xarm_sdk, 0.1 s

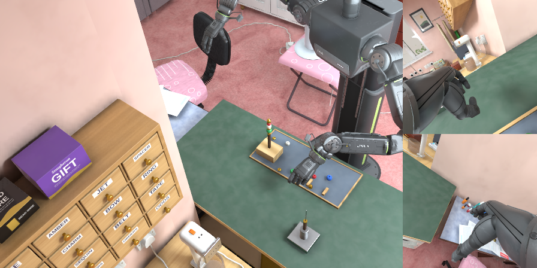R 456 -350 316, 0 0 -100, 100 0 0, 81, tips 13 -10 103, 18 89 104, 3 90 105, -11 90 102, -24 88 86. L 552 268 91, 34 -19 -92, -93 -24 -29, 12, tips 14 -22 90, 15 -56 92, 5 -37 63, -9 -34 56, -18 -33 50. Base. Camera 1162 920 1433, -26 -60 -76, -83 53 -14
right.set_servo_cartesian([455.8, -349.9, 316.1, -179.9, -0.1, 90.0])
right.set_gripper_position(850)
right.move_thumb(12.5, -10.4, 103.3)
right.move_index(17.7, 89.0, 104.3)
right.move_middle(3.3, 89.6, 105.3)
right.move_ring(-10.5, 89.9, 102.2)
right.move_little(-23.7, 87.8, 85.8)
left.set_servo_cartesian([551.8, 268.4, 91.5, -162.4, -15.2, -80.1])
left.set_gripper_position(125)
left.move_thumb(14.1, -22.0, 90.1)
left.move_index(14.6, -56.5, 91.8)
left.move_middle(5.2, -36.6, 62.7)
left.move_ring(-8.6, -33.6, 55.5)
left.move_little(-18.1, -32.9, 50.1)
base.move(0.0, 0.0, 0.0)

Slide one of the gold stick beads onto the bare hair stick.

right.set_servo_cartesian([455.9, -350.0, 316.1, -179.8, -0.1, 90.0])
left.set_servo_cartesian([547.3, 250.3, 84.5, -163.7, -11.3, -91.3])
left.set_gripper_position(127)
left.move_thumb(14.0, -22.4, 89.4)
left.move_index(13.8, -56.9, 91.0)
left.move_middle(5.2, -36.6, 62.9)
left.move_ring(-8.7, -33.7, 55.6)
left.move_little(-17.9, -32.9, 50.1)
base.move(-0.1, 0.0, 0.0)
